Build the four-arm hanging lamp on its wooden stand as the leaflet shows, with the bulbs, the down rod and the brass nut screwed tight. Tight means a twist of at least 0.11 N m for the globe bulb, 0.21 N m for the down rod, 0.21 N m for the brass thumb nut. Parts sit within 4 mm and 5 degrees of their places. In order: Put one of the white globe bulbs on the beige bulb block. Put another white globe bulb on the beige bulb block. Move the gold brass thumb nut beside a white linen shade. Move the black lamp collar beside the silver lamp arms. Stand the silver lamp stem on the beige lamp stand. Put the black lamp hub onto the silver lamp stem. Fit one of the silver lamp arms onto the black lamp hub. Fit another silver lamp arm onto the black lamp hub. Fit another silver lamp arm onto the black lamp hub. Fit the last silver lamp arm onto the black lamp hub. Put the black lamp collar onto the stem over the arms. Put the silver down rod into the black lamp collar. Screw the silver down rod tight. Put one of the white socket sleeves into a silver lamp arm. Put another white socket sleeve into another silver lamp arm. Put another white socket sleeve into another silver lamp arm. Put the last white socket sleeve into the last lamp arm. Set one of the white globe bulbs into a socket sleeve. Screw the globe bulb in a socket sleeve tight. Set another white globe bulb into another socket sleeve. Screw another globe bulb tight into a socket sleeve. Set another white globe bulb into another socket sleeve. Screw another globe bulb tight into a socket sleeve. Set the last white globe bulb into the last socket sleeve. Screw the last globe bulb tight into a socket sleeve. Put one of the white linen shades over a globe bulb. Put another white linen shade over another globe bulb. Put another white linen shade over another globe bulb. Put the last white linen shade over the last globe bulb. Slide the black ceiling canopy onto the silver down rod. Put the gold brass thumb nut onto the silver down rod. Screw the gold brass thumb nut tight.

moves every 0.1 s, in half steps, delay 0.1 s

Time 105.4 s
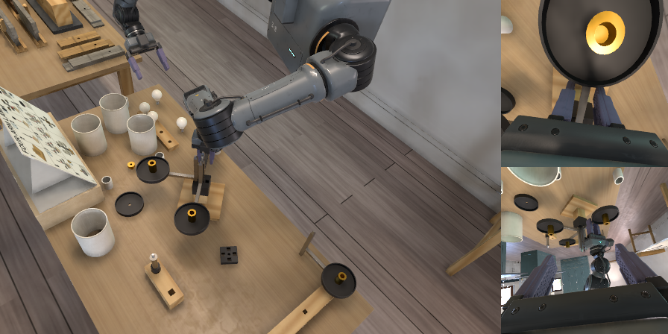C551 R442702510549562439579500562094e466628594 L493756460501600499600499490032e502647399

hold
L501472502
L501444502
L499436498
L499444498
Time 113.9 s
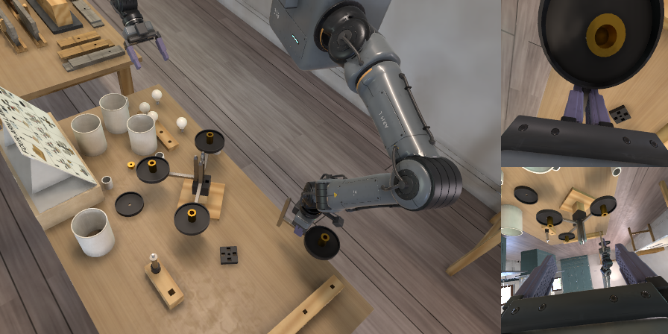C551 R442692510549562439579500562094e466617594 L569751395499600500444500417012e593626347

L408474574500474497500
L408474574499474498500
L405472573500472500500
L408472574500472500500e377562534
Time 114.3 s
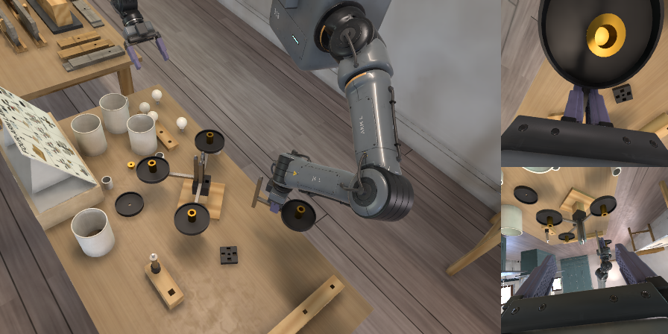C551 R442692510549562439579500562094e466617594 L548745411499600500462500407012e574640350

L408472574499472498500e366556547
L406474575499472498500e370548556
L408478571500474497500e371528560
L414484562500478497500e373498556
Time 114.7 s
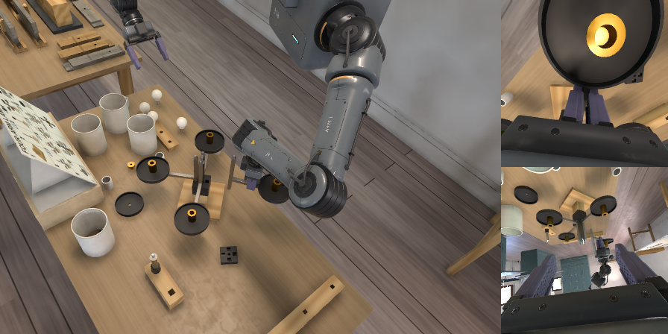C551 R442692510549562439579500562094e466617594 L528739428499600500482500402012e545649361

L431498537499486498500e404482542
L449512515e450488523
L474520504e484500509
L491516501
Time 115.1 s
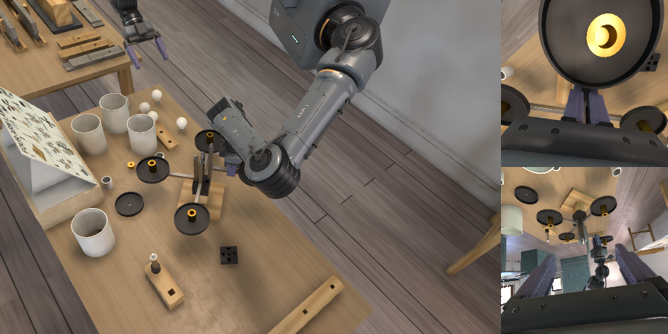C551 R442692510549562439579500562094e466617594 L514740435500600500491500400012e532648368

L498508501
L500502500
hold
hold
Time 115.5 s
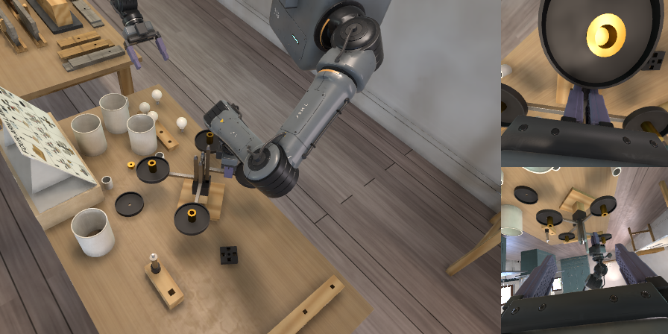C551 R442692510549562439579500562094e466617594 L513742435500600500491500400012e532648368

L502510499
L503522498
L502522499
L500516500
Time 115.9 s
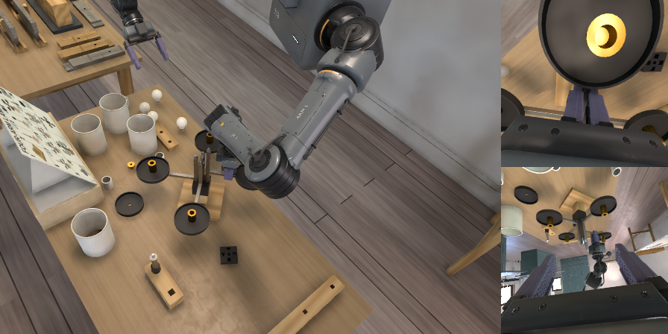C551 R442692510549562439579500562094e466617594 L514745435500600500490500400012e533650369

L500510500
hold
hold
hold
L502526499
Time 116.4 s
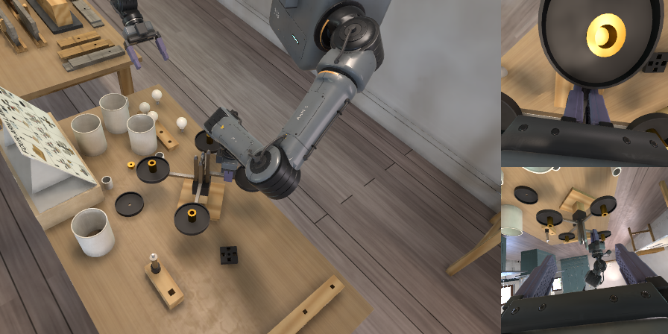C551 R442692510549562439579500562094e466617594 L514747435500600500491500400012e533650369

L502550499
L502546499
L500530500
L500516500
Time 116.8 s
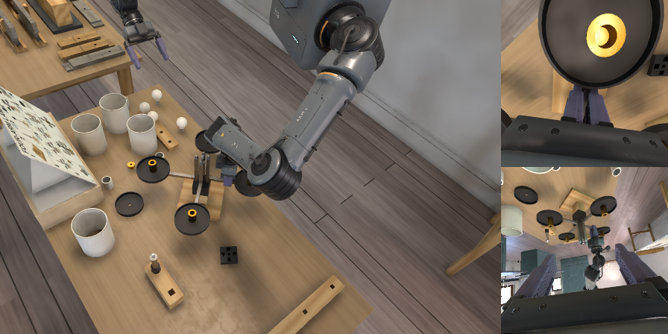C551 R442692510549562439579500562094e466617594 L514755435500600500490500400012e535654371

hold
hold
L500502500500500500520
hold
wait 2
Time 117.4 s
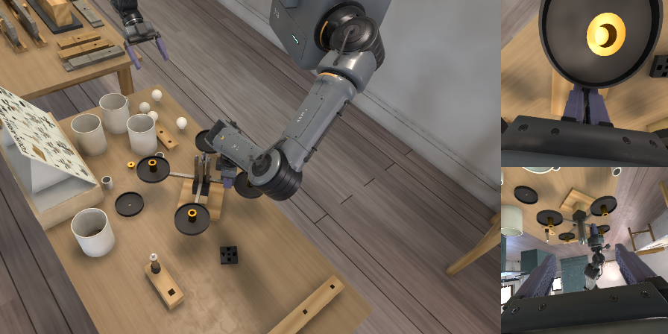C551 R442692510549562439579500562094e466617594 L514756435500600500490500400012e535654371

hold
hold
hold
hold
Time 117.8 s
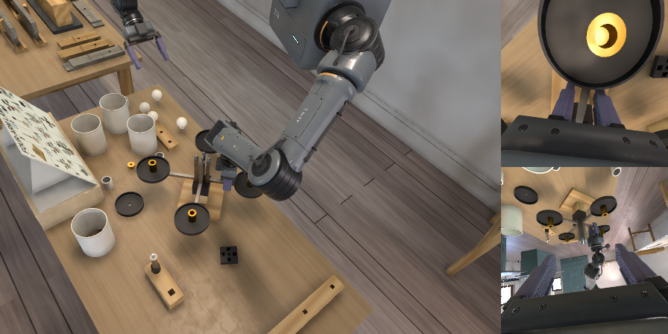C551 R442692510549562439579500562094e466617594 L514756435500600500490500400032e535654371

L499472498502498499500
L500444493502498499540e493472483
L503438463499498498540
L508448433499496498540
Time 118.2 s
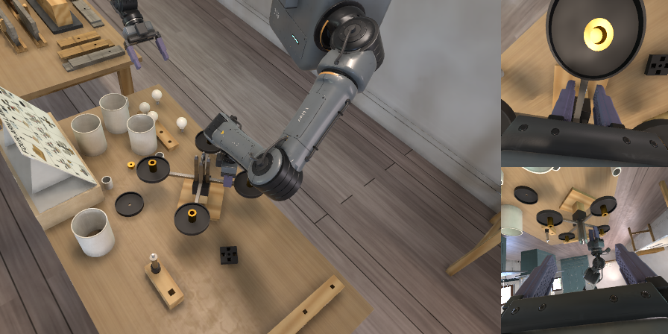C551 R442692510549562439579500562094e466617594 L514747432501600500492500400032e535649366

L511462406500492500540
L512478393500492500536
L511494389500492500500e578450447
L512510390500492500500
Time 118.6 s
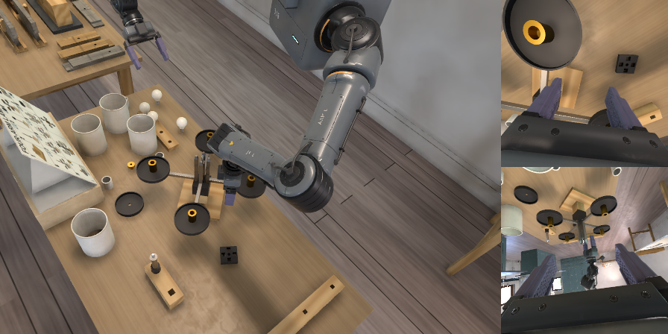C551 R442692510549562438579500562094e466617594 L516742409501600500498500400079e551638353

L511538401500490500500
L509568417500490500500
L507590438500490500500
L506600454501492502500e498534514
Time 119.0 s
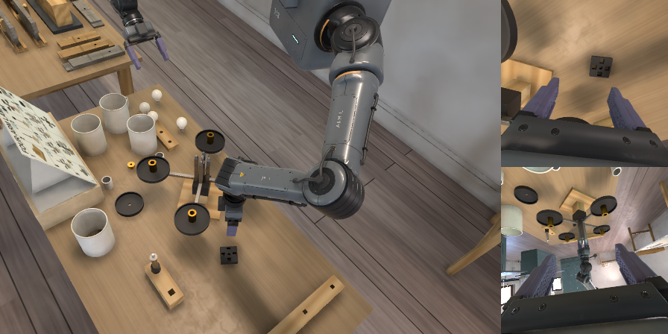C551 R442692510549562439579500562094e466617594 L518755391501600500505500400079e560638351

L503600463500492503500
L503592466498492501500
L504574475500494500500
L503552483
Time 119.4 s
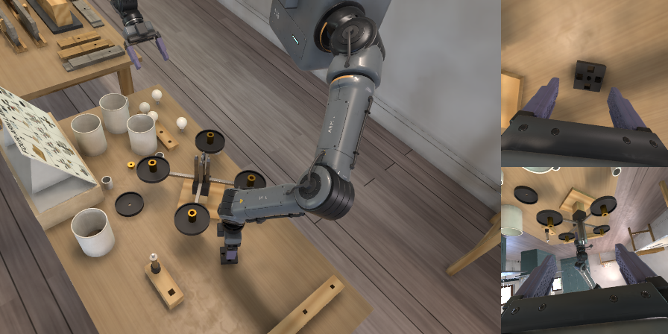C551 R442692510549562439579500562094e466617594 L519775383501600501510500401079e558647355

L501526492498498501500
hold
hold
L500518500
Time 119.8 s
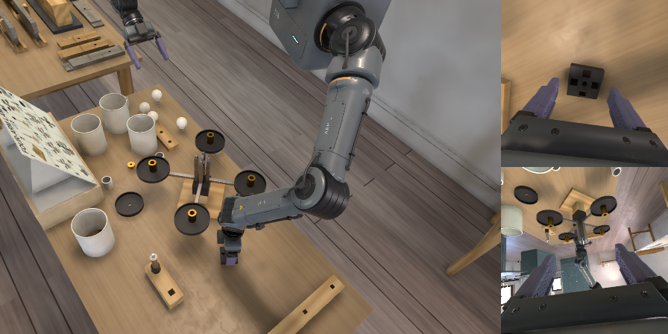C551 R442692510549562439579500562094e466617594 L519778382500600500511500401079e558649356

L500536500
L500538503
L501532502
L500518500e490508510
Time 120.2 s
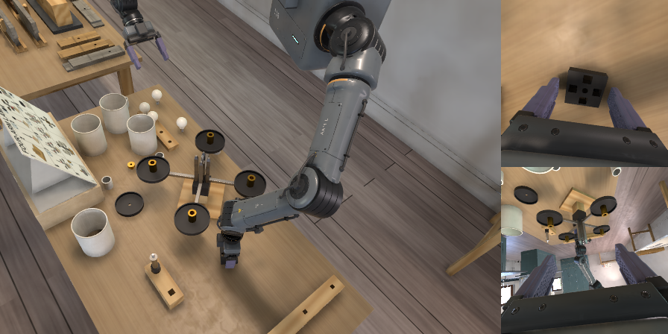C551 R442692510549562439579500562094e466617594 L519786382500600500511500401079e556654360

L500506500
hold
L500500500501500502460
L500500500501500502460
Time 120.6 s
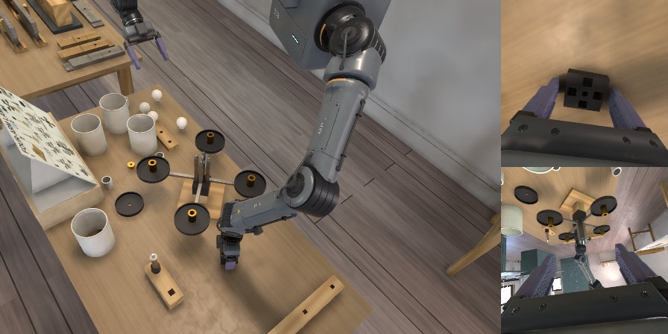C551 R442692510549562439579500562094e466617594 L519787382500600500511500401079e555654361

L502500499500500500460
hold
L500500500500500500460
L500500500500500500460
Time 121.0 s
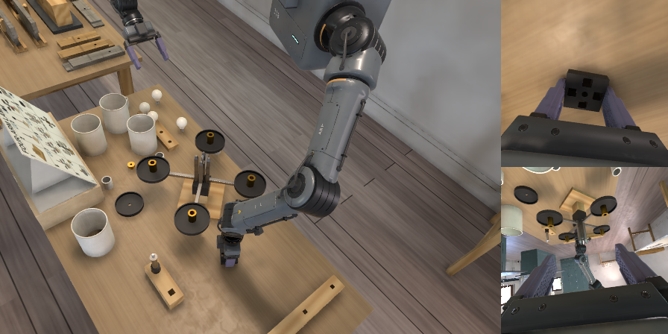C551 R442692510549562439579500562094e466617594 L519787382500600500511500401058e555654361

L500500500500500500490
L500500500500500500490
L500500500500500500490
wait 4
L498474501
L499446506500504500500
L500426517500518500500
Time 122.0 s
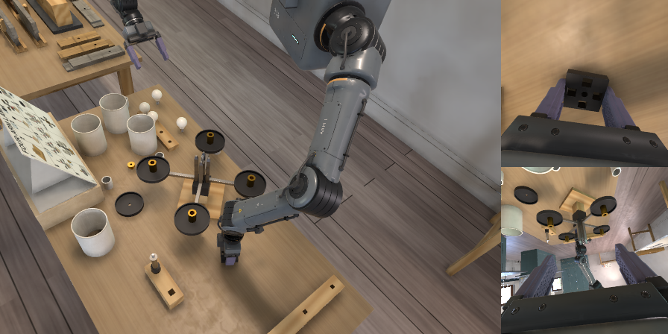C551 R442692510549562439579500562094e466617594 L519781383500600500510500401058e557651358

L503418532500532500500
L504408546500544500500e501450474
L504398556500552500500
L503392559499556498500
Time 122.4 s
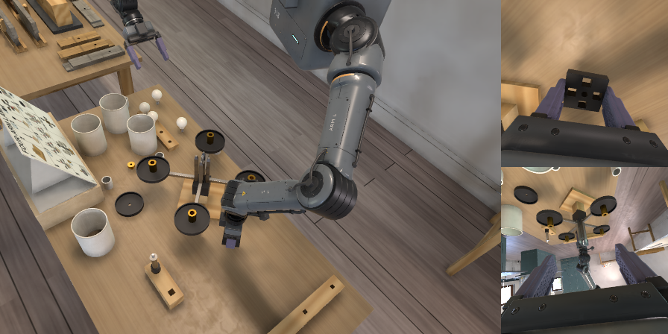C551 R442692510549562438579500562094e466617594 L520760392499600500479500402058e559640352

L506394560500556497500
L504394561502556499500
L506394560500556500500e469462495
L503392559499558498500
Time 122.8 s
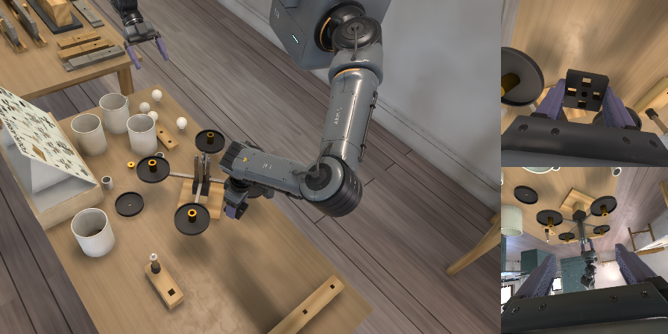C551 R442692510549562439579500562094e466617594 L521737405499600500440500420058e556631349

L495394562499558498500
L476406569499562498500e401458524
L452422574499568498500e368436543
L425448571499568498500e365436562
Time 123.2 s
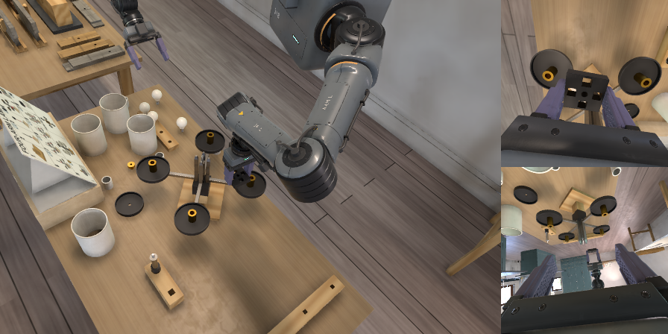C551 R442692510549562439579500562094e466617594 L516716420499600500410500457058e536621355

L407472566499564498500e379442572
L401488564502558499500e403460574
L405498556500550500500
L430510540501534502500
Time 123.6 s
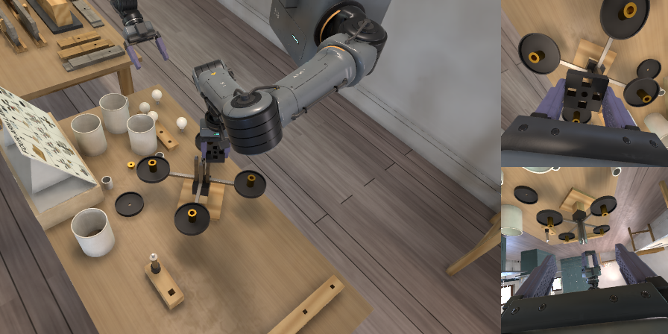C551 R442692510549562439579500562094e466617594 L496713434501600500400501500058e514613371

L460520524501520502500
L484522509500510500500
L497518502
L500510500
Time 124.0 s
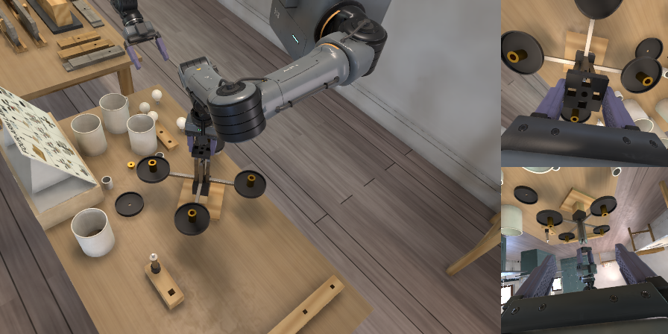C551 R442692510549562439579500562094e466617594 L490717437501600500400501510058e510615375

hold
hold
hold
L500514500
L503526500
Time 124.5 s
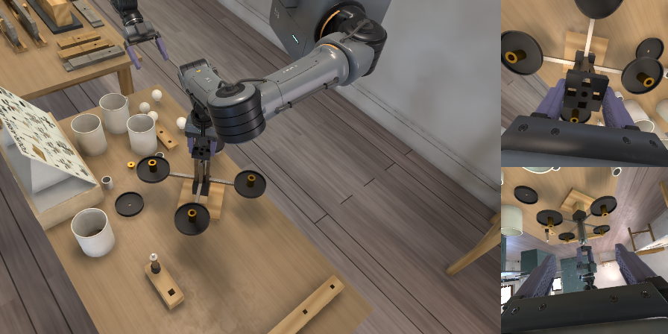C551 R442692510549562439579500562094e466617594 L490718437500600500400500509058e510616375

L504526502498500501500
L502520499
L499510498
hold
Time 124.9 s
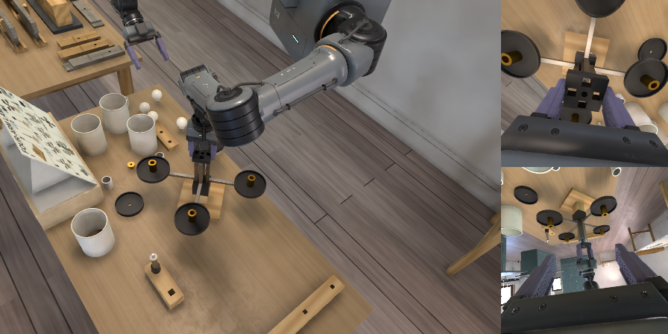C551 R442692510549562439579500562094e466617594 L491723437500600499400500509058e510619376

hold
L500518500
L500534500
L500532500
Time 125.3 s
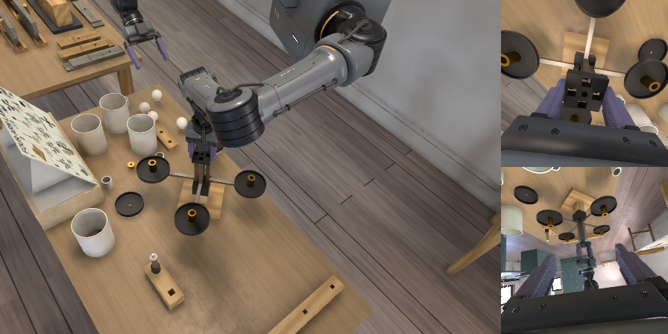C551 R442692510549562439579500562094e466617594 L491726437500600499400500509058e510622377

L500522500
L500512500
hold
hold
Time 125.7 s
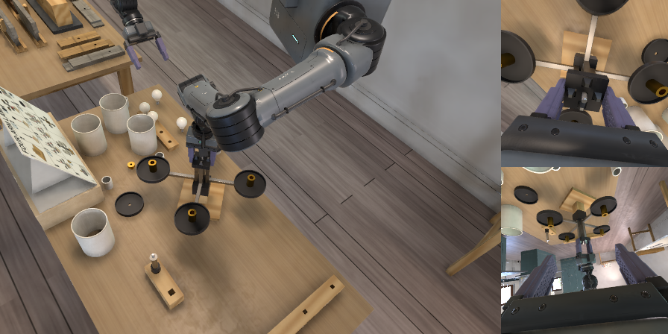C551 R442692510549562439579500562094e466617594 L491729437500600499400500509058e510623377

L500504500500500500520
hold
hold
hold
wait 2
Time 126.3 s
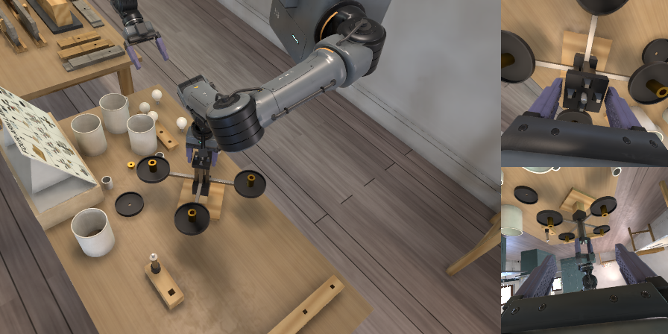C551 R442692510549562439579500562094e466617594 L491730437500600499400500509078e510624377

hold
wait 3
L500472497501496502500
L499442491501490502472e506460481
L488428467500468500500
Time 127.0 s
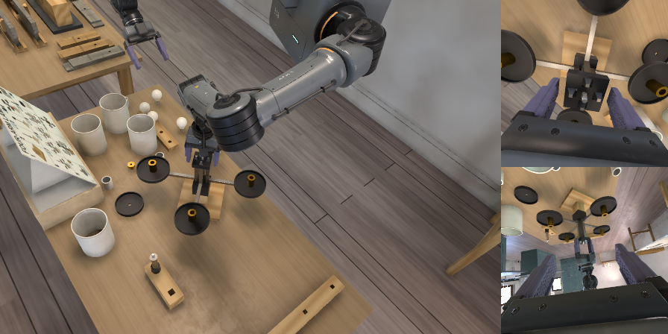C551 R442692510549562439579500562094e466617594 L491726437499600500400499507078e511620375

L478430445499446498500
L472452427500432500500
L468480414500426500500
L465510407502424499500
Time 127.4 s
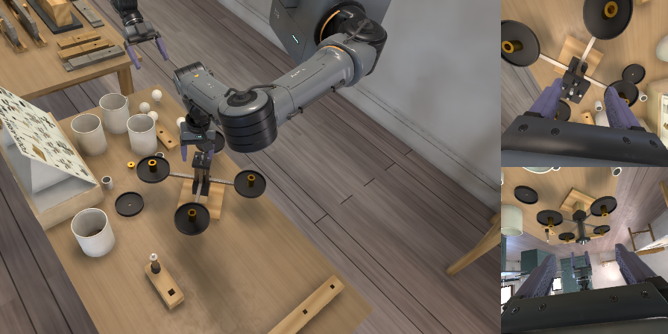C551 R442692510549562438579500562094e466617594 L486713424499600500406499465054e520614365

L463532404502424499500e538512470
L463542401500424500500
L461542400498424501500
L462542402500424500500
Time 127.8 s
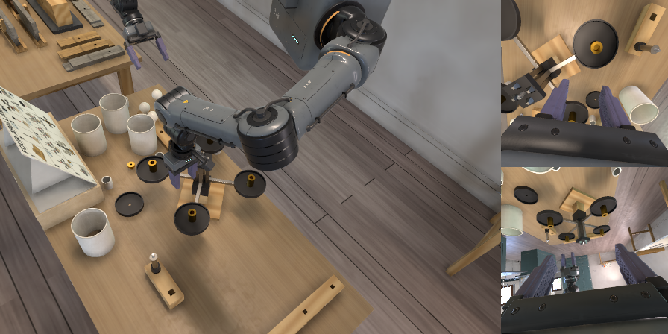C551 R442692510549562439579500562094e466617594 L477720402500600500441500419050e527618359

L463542401500422500500
L463542401498424501500
L462542402498426501500e494522509
L465540410501430502500
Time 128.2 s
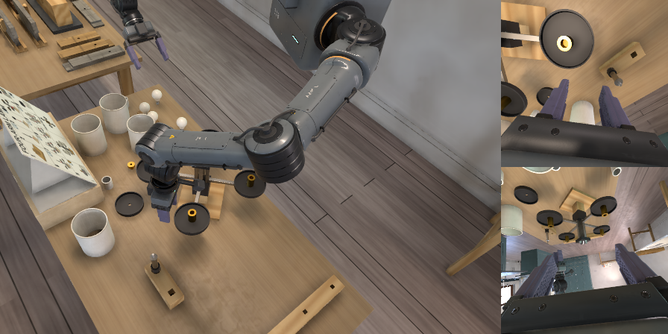C551 R442692510549562439579500562094e466617594 L469729380501600500497500400050e528624360

L467534420501438502500
L477526437498452501500
L484516460498468501500
L490508480498484501500
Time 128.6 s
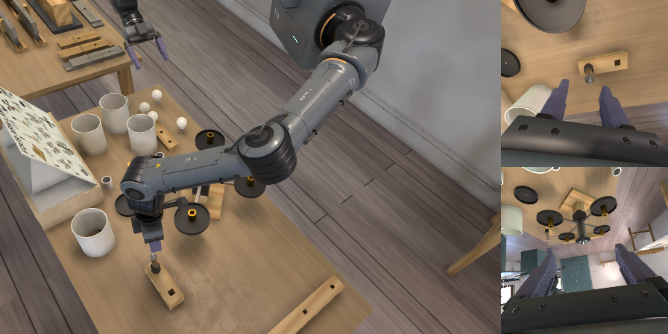C551 R442692510549562439579500562094e466617594 L463736364500600501538501408050e526629363

hold
hold
hold
R500502500 L500502500
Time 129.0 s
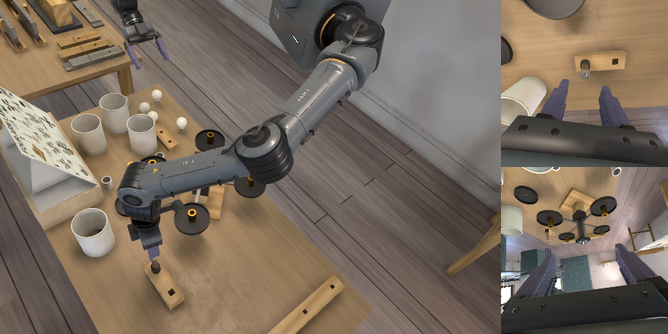C551 R442692510549562439579500562094e466617594 L462737363500600500542500409050e525629364

R500510500e500514500 L500510500e498508501
R500526500e500528500 L500526500e498524501
R502540499e500538500 L502538499e498538501
R502542499e500540500 L503542500e498540501
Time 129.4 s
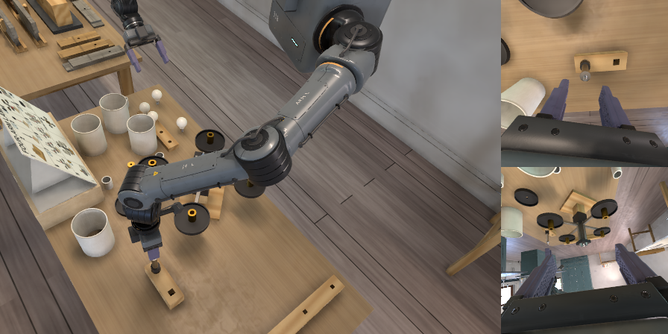C551 R442697510549562439579500562094e466623593 L462742363500600500542500409050e525634364

R500534500e500536500 L500536500e500536500
R498520501e501526502 L498522501e500526497
hold
R500500500
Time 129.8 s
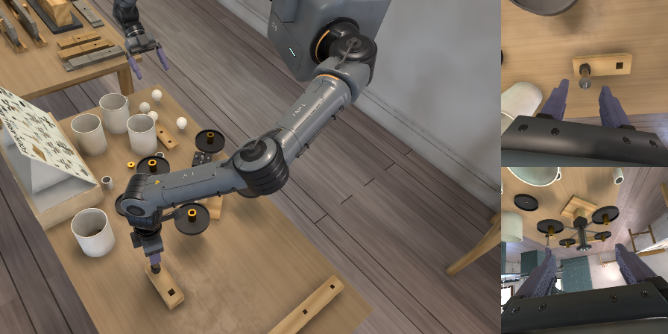C551 R442702510549562439579500562094e466628594 L462747363500600500542500409050e525640364

hold
hold
hold
L500528500
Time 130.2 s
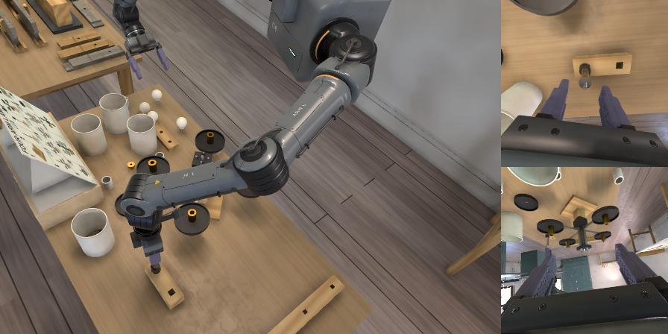C551 R442702510549562439579500562094e466628594 L462747363500600500542500409050e525639364

L499554498
L501560502
L500554500
L500552497
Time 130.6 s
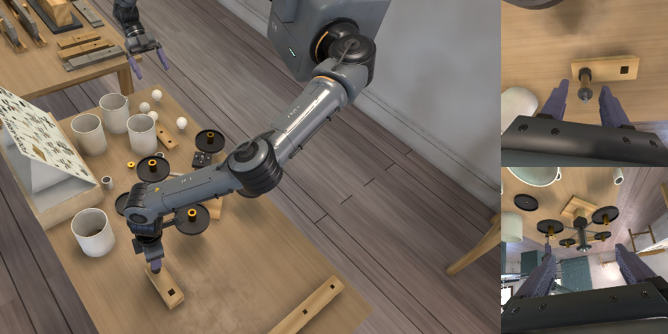C551 R442702510549562439579500562094e466628594 L462759363500600500542500409050e522647369

L500550500
L500548500
L500542500
L500526500
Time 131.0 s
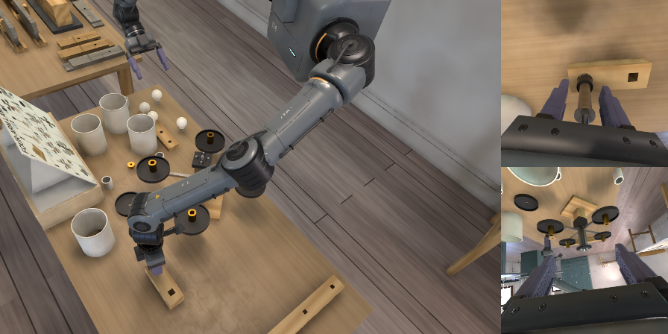C551 R442702510549562439579500562094e466628594 L462770363500600500542500409050e519654377

hold
hold
L503502500499500498460
L501502502500500500460
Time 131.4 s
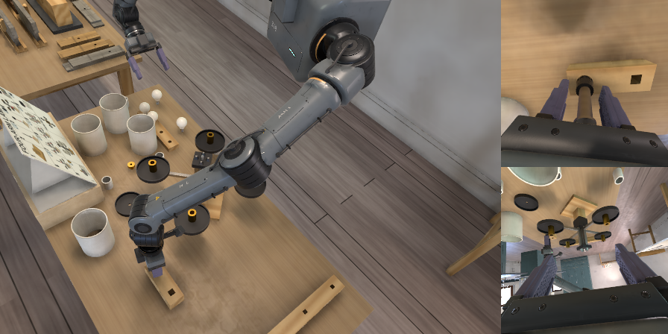C551 R442702510549562439579500562094e466628594 L462770363500600500542500409050e519655378

L500502503500500500460
hold
hold
L501502502500500500461
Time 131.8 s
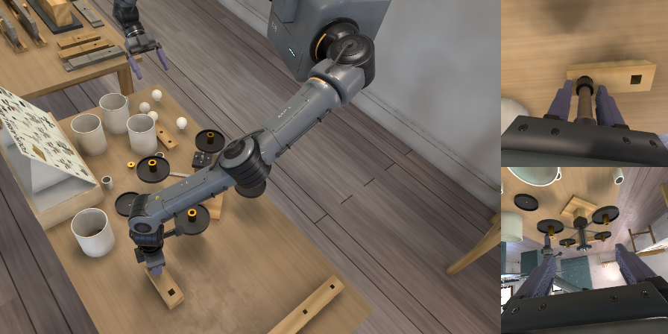C551 R442702510549562439579500562094e466628594 L462770363500600500542500409028e519655378

L501502502
hold
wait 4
L500474500
L501446502502502499500
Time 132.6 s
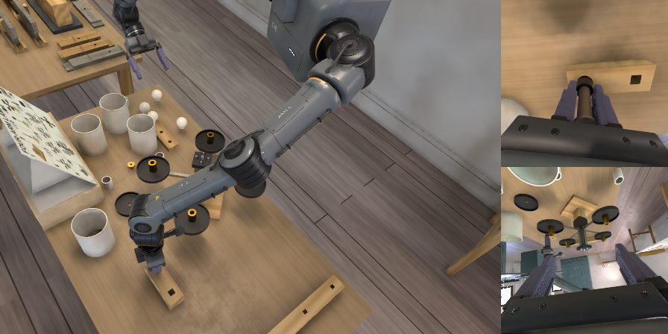C551 R442702510549562439579500562094e466628594 L462770363500600500542500409027e520654376

L503430505e522448448
L507426520500504500500e524446448
L515414541500510500500e533444447
L521404556502516499500e537442452
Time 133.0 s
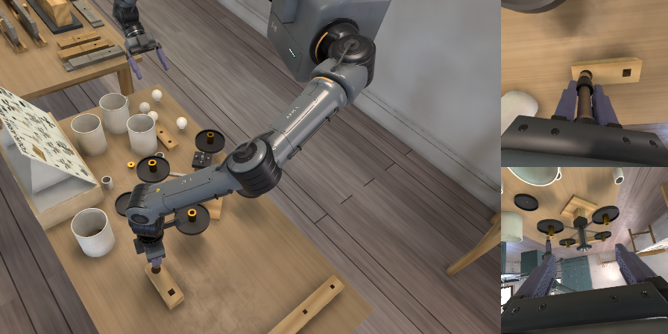C551 R442702510549562439579500562094e466628594 L463754366500600499539500408027e526642364

L524398564502518499500e531444461
L525394569502518499500e525448470
L526392570502518499500e518450477
L525394569500518497500e510448486
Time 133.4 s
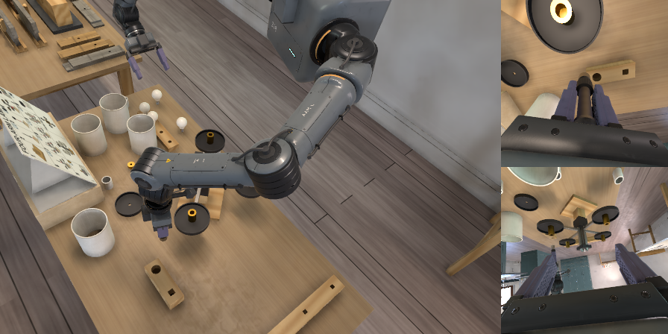C551 R442702510549562438579500562094e466628594 L469732380499600500527500404027e532630357

L527396572500518497500e494428495
Re503504500 L526402577502518499500e485406503
L534416589502520499500e477400516
L538432601500520497500e470422524
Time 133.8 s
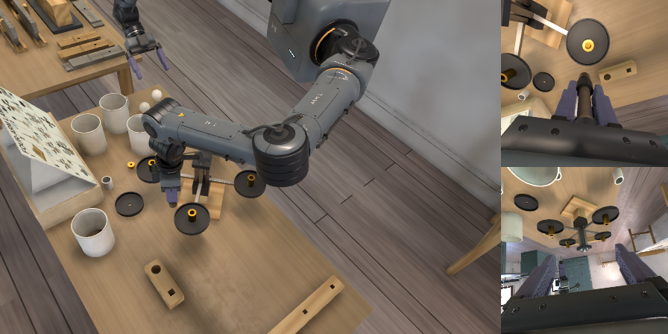C551 R442702510549562438579500562094e466629594 L475709397499600500513500401027e530612357

L543456612500520497500e462450532
L543476619502518499500e449460546
L543490619502518499500e442474554
L541498609502516499500
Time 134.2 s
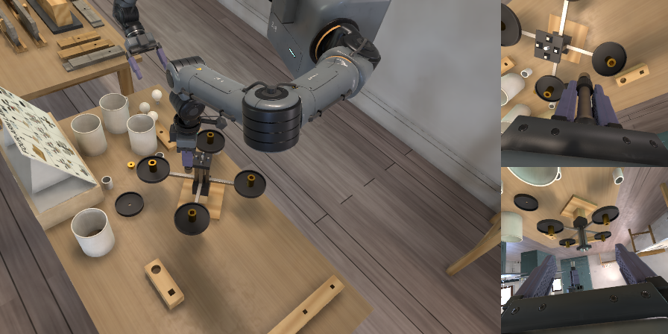C551 R442702510549562439579500562094e466629594 L485701421500600500499500400027e520603366

L529510582500512500500
L520520552500508500500
L509522526
L502520506
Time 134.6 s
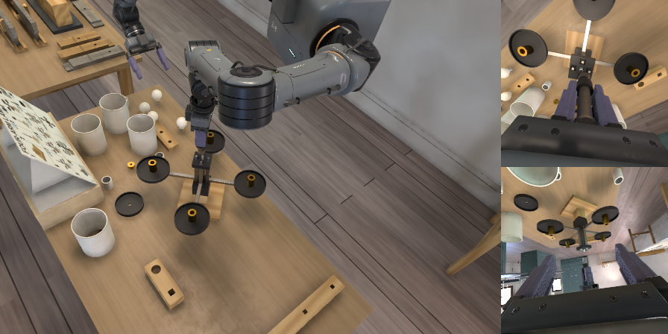C551 R442702510549562439579500562094e466629594 L491704437500600500490500400027e512605374

hold
L499502498
hold
hold
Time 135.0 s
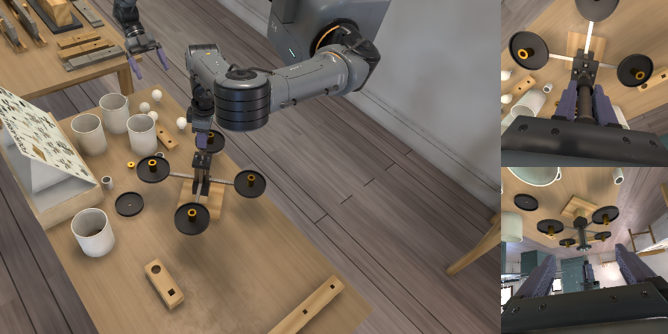C551 R442702510549562439579500562094e466629594 L491706437500600500491500400027e512607373

L500512503
L500526503498500501500
L501526502
L500520500
